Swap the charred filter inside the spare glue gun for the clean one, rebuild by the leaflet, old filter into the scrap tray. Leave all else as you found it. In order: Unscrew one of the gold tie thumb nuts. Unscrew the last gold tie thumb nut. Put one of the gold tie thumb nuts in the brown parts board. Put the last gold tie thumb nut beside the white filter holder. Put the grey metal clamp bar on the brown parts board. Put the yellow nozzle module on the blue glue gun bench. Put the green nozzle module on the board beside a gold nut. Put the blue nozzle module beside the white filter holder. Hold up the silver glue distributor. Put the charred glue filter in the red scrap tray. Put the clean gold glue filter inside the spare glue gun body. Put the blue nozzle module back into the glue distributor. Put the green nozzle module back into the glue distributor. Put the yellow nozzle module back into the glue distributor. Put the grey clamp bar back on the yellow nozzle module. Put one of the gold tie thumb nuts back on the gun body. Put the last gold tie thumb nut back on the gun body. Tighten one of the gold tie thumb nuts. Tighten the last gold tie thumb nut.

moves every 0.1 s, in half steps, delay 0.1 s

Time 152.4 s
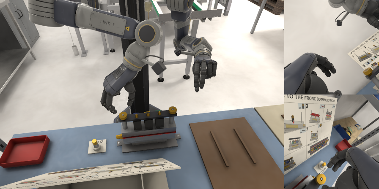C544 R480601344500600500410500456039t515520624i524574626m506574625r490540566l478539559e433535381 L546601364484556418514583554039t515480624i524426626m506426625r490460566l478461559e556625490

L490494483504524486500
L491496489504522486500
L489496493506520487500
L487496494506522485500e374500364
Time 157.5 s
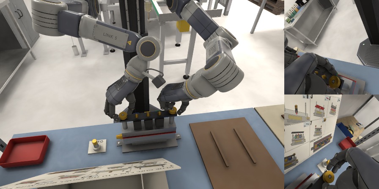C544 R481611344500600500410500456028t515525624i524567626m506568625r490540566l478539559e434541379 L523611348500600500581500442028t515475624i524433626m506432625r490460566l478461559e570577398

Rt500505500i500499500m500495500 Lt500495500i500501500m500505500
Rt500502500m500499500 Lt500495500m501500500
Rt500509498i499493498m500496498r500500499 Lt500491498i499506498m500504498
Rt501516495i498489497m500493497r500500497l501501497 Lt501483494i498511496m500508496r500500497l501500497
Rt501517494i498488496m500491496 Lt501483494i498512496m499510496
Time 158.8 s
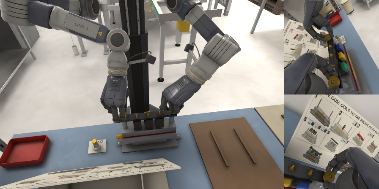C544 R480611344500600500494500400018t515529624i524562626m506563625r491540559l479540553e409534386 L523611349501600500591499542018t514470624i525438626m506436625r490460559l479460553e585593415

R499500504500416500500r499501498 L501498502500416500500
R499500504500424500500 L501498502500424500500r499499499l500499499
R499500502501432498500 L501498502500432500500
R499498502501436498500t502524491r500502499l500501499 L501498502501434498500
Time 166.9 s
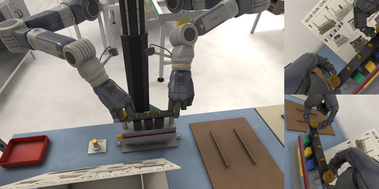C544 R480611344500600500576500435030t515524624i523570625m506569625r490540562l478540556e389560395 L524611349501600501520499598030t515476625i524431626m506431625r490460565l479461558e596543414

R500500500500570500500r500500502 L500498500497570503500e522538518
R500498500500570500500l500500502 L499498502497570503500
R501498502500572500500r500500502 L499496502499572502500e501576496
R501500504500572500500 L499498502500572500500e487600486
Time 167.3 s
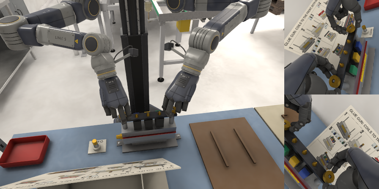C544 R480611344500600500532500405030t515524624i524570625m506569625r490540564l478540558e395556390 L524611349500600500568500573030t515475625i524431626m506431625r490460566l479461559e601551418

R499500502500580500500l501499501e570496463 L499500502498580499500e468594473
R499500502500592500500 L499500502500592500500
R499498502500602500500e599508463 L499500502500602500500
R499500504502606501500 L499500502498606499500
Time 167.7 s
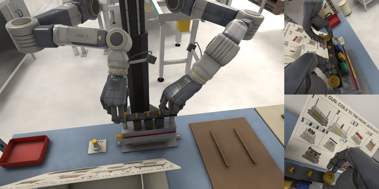C544 R481611344501600499471500404030t515524624i524570625m506569625r490540566l479539560e410556382 L524611349500600500598500520030t515475625i524431626m506431625r490460566l478461559e595568413

R499502504501596502500t500505500i500496500m500495500 L497498503498598499500t500494500i500506500m500504501
R499502504501580502500 L497498503501580498500
R498500506502554501500t500505500i500496500m500495500e555410496 L499496502501554498500i500506500m500505500e444476464
R499498504500524500500t500500499i500496500m500499500 L499496502499524498500t499500500i500507500m500501500
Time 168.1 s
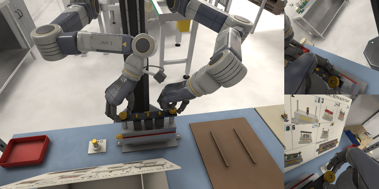C544 R481611344500600499415500447024t515527625i524567625m506566626r490540566l479539560e429561378 L524611349499600501587501451023t515472625i524435626m506433626r490460566l478461559e579567400

Rt500504499i500499500m500497499 Lt500495499i499504499m500504499
Rt501514496i499496499m500493497r500500498l500500498 Lt501484495i498507497m500508497r500500498l500500498
Rt501519495i499493498m499490496r500500497 Lt503476492i498509496m500512495r500500497
Rt501517495l501500497 L499498502t502481494i499508497m500510496l501500497
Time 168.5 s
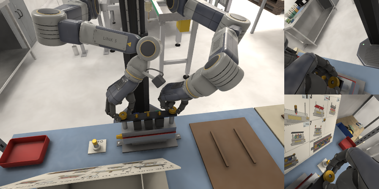C544 R481611344500600499410500456021t516529624i524565625m507565626r490540566l479539559e432548378 L524611349500600500581500442020t515471625i524438626m506434626r490460566l478461559e576565398

R497498503500492500500i499493498m499490496r500500497e498490501 L499498502500492500500r500500497
R497498503500454500500i499493498r500500497l501501497e475462508 L499498502500454500500r500500497l501499498
R498498501500414500500t500516495 L499500504498414499500l501499498
R497498503500396500500t500518495i499493498m500490496r500500497l500500498 L499498504498396499500t502481493i498509497m499511495r500500497l500500498e584518564
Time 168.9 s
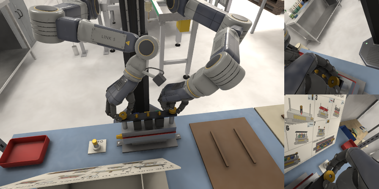C544 R481611344500600500418500443019t516530624i523564625m506564625r491540562l479539556e429544379 L524611349500600501589500454019t516469624i525438625m507434626r490460562l479460556e580566401

R498498501500394500500t500520493i499491497m500489495l500500498 L499498502500392500500t502478492i498510497m499513495l500500498
R498498501500400500500t500523492i499490497m500488495r499500497l500500498 L500498500500398500500t503476491i497511496m499514494r500499497l500500498
R498498501500406500500t500524492m500487495l500501498e411502536 L500498500499406502500i497512496l500499498e544480543
R498498501500412500500r500501498 L500498500499412502500l500499498
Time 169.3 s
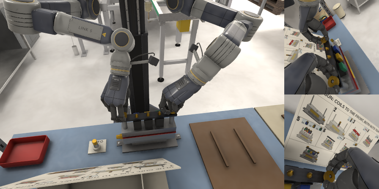C544 R481611344500600500481500402019t516530624i524563625m506564625r491540559l479540553e410541384 L523611349501600500595499530018t516469624i524437625m506434625r490460559l479460553e596568414

R498498501501418498500i498490497l500501499e430508537 L502498501498418499500r499499498
R499500502501422498500 L502498501498422499500e505472504
R499500502498426499500r499501499l500501499 L502498501498426499500
R500498500499430498500 L502498501500430500500t500477492r500498499l500499499
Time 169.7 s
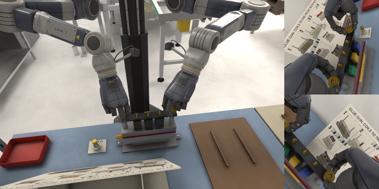C544 R480611344500600501543501410018t516531624i524564625m507565625r491541557l479541552e396541392 L523611349500600500559500581018t517469624i524437625m506434625r490458556l478459551e601561418

R500498500501432498500 L504498501500432500500e475480470
R500498500499432498500r500502499 L504498501500432500500
R500498500499430498500e497580497 L504498501501430498500
R502498499500428500500e513602489 L504498501501428498500
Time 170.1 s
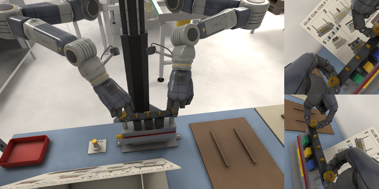C544 R480611344500600500582500443018t516530624i524563625m507564625r490542556l478542551e390550394 L523611349499600500511500599018t517469624i524437625m506435625r490457556l478458550e596558413

R502498499500420500500e539600478 L504500501501420498500
R502500501500406500500 L506498502500406500500
R502500501500398500500 L505498504500398500500e414504443
R502500501500394500500 L505500504502394499500e410486448
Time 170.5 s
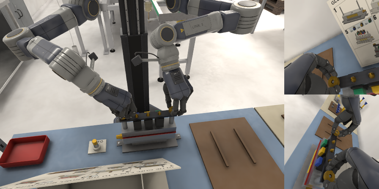C544 R480611344500600500600500502018t516530624i524563625m507564626r490543556l478542551e397568390 L523611349499600500451500587018t517469624i524437625m506435625r490457556l478458550e583557402

R502498501500402500500t499512496i499495498m499493497 L505500505502404499500t499487496i499506498m500506498
R503498503500418500500t500499500i500499500m500499500 L505500505501420498500t500499500i500499500m500500501
R503498503500470500500t500498500i500501500m500501500 L505498505501470498500t500501500i500498500m500498500
R503500503500544500500t500497500i500502500m500503500e461510514 L505498505502544501500t500502500i500497500m500497500e515384514
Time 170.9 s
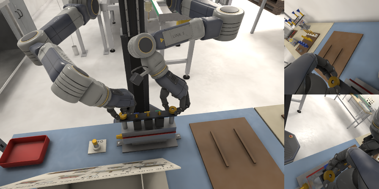C544 R480611344500600500574500567020t516529624i524564625m506565626r490543556l478542551e415566382 L523611348500600499406500533020t517471625i524437625m506435625r490457556l478458550e566558393

R501500504500592500500t499497500i500504500m500504500 L502500507502592501500t500502499i500496500m500496499
R498498506500606500500m500504500e411512544 L504498509502608501500t499504499i500495500m500496500r500501502l500501501
R501496502500604500500t500498500 L502500507502608501500t497502499m500499500r500504504l501503503
R504498501500596500500t499499500r500499502l500499501e438486539 L503500503499600502500t498502500r500501505l500502504
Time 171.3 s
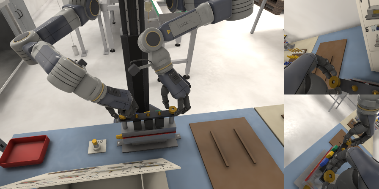C544 R480611344499600500598501519027t516526624i524568625m506569626r490543556l478542551e400568388 L523611349500600500435500576027t517474624i524433625m506431625r490457556l478458551e576542399

R504498501499590498500t499499500r500498506l501498505 L501502502499592502500r500501503l501502506
R501498502499584498500r500498505l500498504e471460517 L499500504499586502500r500500506e564508553
R499498504501578498500r500498504 L496500505501582502500l501500504
R499498504500574500500i500501500r500498503l501499503e501472496 L496498505502578501500r500501504l500500502
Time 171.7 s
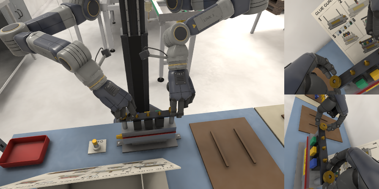C544 R480611344500600500588500452029t515525624i524569625m507570626r490541560l479540555e390562394 L524611348501600500499500600030t515476624i524431625m506431625r490459561l479461557e592542411

R501500502500572500500r500499503l501499503 L499498504499574502500t500499500r500500502l500500502e531522529
R502500501500572500500 L499498502497572503500
R502498501500570500500r500500502l500500502 L499498502497572503500
R501500502500570500500r500500502 L499498502499572502500
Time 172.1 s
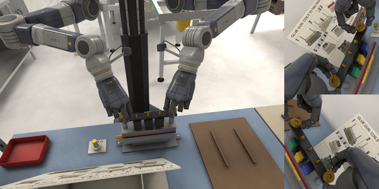C544 R480611344500600500549500413030t515524624i524569625m507570626r490539564l479538558e392556392 L523611349501600500553499585030t515476624i524431625m506431625r490460566l479461559e599547418

R499498502500572500500 L499496502500572500500e492588490
R499498502500576500500r500501501 L498498501500576500500e473604476
R499500502500588500500 L499502502500586500500
R499500502500598500500e596508460 L499502502500598500500
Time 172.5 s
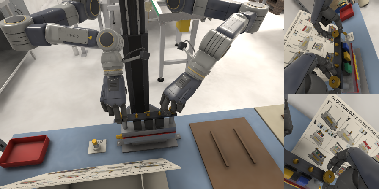C544 R480611344501600500496500400030t515524624i524569625m507570626r490540566l479539559e403555385 L523610349500600500590500544030t515475624i524431625m506431625r490460566l479461560e598565416

R499500502501604502500e603500466 L499498502498604499500
R499500504501604502500t500505500i500495500m500494499 L497498503498602499500t500496500i500505500m500505500
R498500506502588501500 L497498503500588500500
R498500506502566501500t500505500m500494500 L499498502500566500500t500496500m500505500
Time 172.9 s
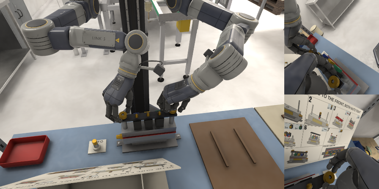C544 R481611344500600499428500431029t515525624i524569625m507569626r490540566l479539559e424556379 L524611349500600500595500470028t515475624i524432625m506432625r490460566l479461560e584567404

R499500504500534500500t500500499i500495500m499500500e539414500 L499496502499536498500t499496500i500505500m500501500e464492480
R499500504500510500500i500495500 Lt499501500i500505500
R499494504t501507498i499498499m500496498 Lt499499500i500501500m500501500
Rt501517496i498495498m500492497r500500497l500501498 Lt500488497i499503499m500506498r500500499l500500499
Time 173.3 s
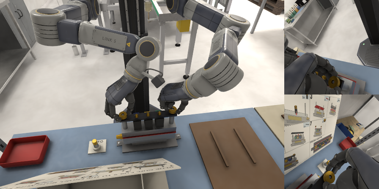C544 R480611344500600499410500456023t515527624i524563626m506566625r490540566l479539559e432547378 L523611349500600500581500442022t516473625i524437626m506435626r490460566l479461560e576566398

Rt502520494i498491496m500489496l501500497 Lt502478493i498507497m500511496r500500497l501500497
Rt501517495i498491497m500490496r500500497l501501497 L499500502500500500500t502474491i498511496m500513494
Rr500500497l501501498 L498500501t502476491i498512496m500513494r500500497l501499497
Rr500500497l501500498 Lt502476491i498513496m499515494r500500497l501499497
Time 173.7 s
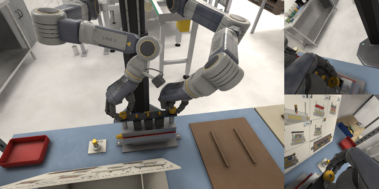C544 R481611344500600500410500456019t515530624i524564625m506565625r490540563l479539556e432547378 L524611349500600500581500442018t516470624i524437625m506436625r490460563l479461557e576565398

Rt502517495r500500497l500500498 L498500501i498512496
Lr500500497l500500498
Rt502518494i499491497r500501497l500500498 Lt501476491m500514494r500500497l500500498
hold
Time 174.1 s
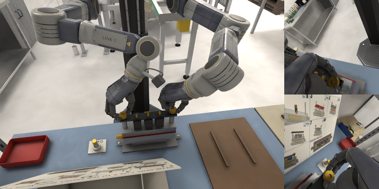C544 R481611344500600500410500456019t515530624i524564625m506565625r490540560l479540554e432547378 L524611349500600500581500442018t517470624i524437625m505436625r490460560l479460554e576565398

R499498502500472500500t502519494i498490497m499489496l500501498e486472505 L498500501500472500500r500499498l500499498
R498498499500428500500t501520494r499501498e453454512 L498502501500426500500
R498500501500402500500t501520493 L498502501498400499500
R498498501500394500500t501521493l500501499 L498500501498392499500r499499499l500499499e580514565
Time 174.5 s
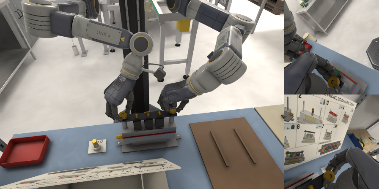C544 R481611344500600500432500427019t515530624i524563625m505564625r490541557l479541552e427542379 L523611349500600500597500474018t517470624i524438625m506436625r490459558l479459552e583567402

R498500501500398500500t501523491i498489496m500488495r500502499 L498500499500396500500
R498500501498404499500 L498500499499404502500e549484547
R498500499499410498500 L500500500499410502500r500499499
R498498499501418498500t501523492i499488496 L500500500500416500500
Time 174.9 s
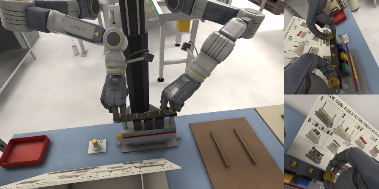C544 R480611344500600500501500400018t516531623i523564625m505564625r490543556l478541551e407540386 L523611349500600500588500548018t516470624i524438625m506436625r490458557l478458551e597567415

R500500500500422500500e442512532 L500502500500422500500
R500500500500426500500 L502502501500424500500e499472496
R500500500501430498500 L502502501500428500500
R500498500501432498500 L502500501500432500500
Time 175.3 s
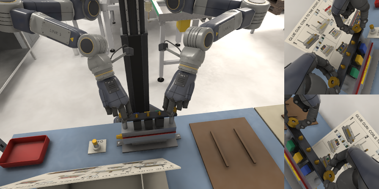C544 R480611344500600500556501417018t515531624i525563625m505564625r490543556l478541551e394542392 L523611349500600500547500589018t516470624i524438625m506436625r490458556l478458551e600559418

R500498500501432498500 L502500501500432500500
R502498501498430499500 L502500501500430500500
R502498501498430499500e507588491 L503500503500428500500e454488454
R502498501500424500500e530604481 L503502503500424500500
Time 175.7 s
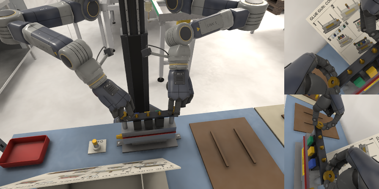C544 R480611344500600500590500456018t515531624i525563625m505564625r490543556l478541551e390552394 L523611349500600500496500600018t516470624i524438625m506436625r490458556l478458551e595558411

R502500501500412500500 L503502503502412499500
R501500502499402502500 L503500503502402501500
R503500503499396502500 L503502503500396500500e409502446
R503500503500396500500t500516495i498492498m501492497 L503502505501398498500t500483495i499508498m500510497
